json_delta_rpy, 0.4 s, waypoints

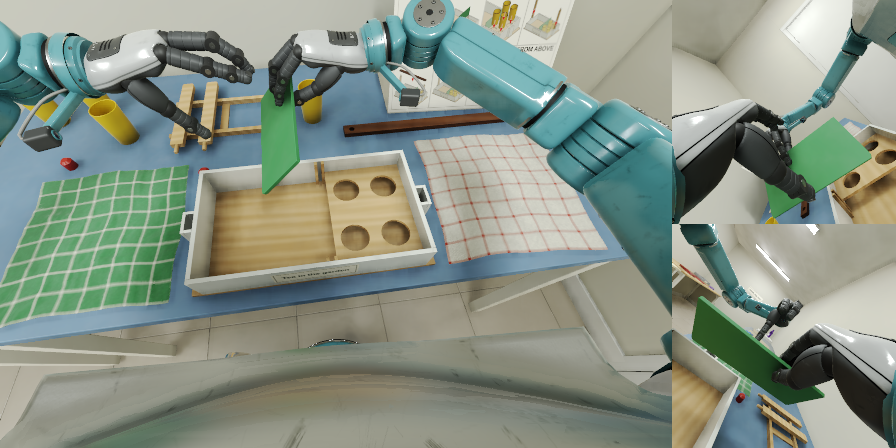R 524 44 212, -3 67 -74, -4 74 67, 0, tips 15 41 125, 20 55 125, 5 56 125. L 468 125 251, 4 -71 -71, -4 71 -71, 96, tips 15 12 123, 21 -106 124, 4 -107 125. Base. Camera 146 -5 489, 47 -4 -88, -8 -100 0

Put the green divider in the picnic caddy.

{"right": {"position": {"x": -14.2, "y": -11.1, "z": -4.3}, "rotation": {"roll": -9.8, "pitch": -0.6, "yaw": 0.1}, "thumb": {"thumb_x": 4.2, "thumb_y": 32.4, "thumb_z": -16.5}, "index": {"index_x": -0.4, "index_y": -20.0, "index_z": -10.0}, "middle": {"middle_x": -0.3, "middle_y": -12.1, "middle_z": -6.0}}, "left": {"position": {"x": -0.1, "y": 0.0, "z": 0.0}, "thumb": {"thumb_x": 0.2, "thumb_y": 0.7, "thumb_z": 0.0}, "index": {"index_x": -0.1, "index_y": 0.0, "index_z": 0.0}, "middle": {"middle_x": 0.1, "middle_y": -0.5, "middle_z": -0.1}}, "base": {"forward": -0.1, "left": 0.0, "turn_left": 0.0}}
